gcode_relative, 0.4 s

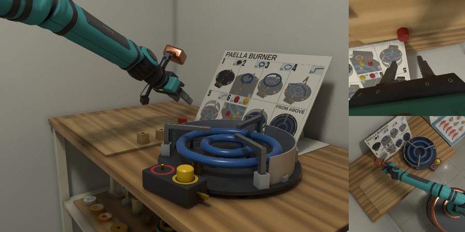R 810 493 102, 75 27 -61, -34 94 0, 54. Camera 349 -535 327, 37 89 -25, 92 -39 0

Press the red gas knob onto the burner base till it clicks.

G91 G1 X0.1 Y1.2 Z-25.6
